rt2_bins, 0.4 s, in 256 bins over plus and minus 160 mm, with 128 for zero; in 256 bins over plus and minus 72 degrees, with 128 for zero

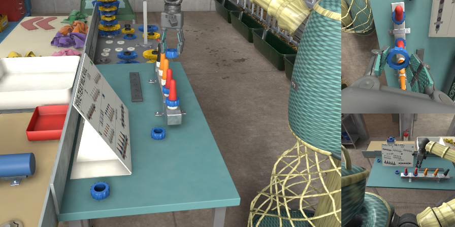R 617 -261 263, 0 1 -100, 97 -24 -1, 54. Base. Camera 639 1053 717, -1 -87 -50, -100 1 2

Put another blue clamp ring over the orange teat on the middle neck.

0 144 63 112 128 128 164 145 128 128 128
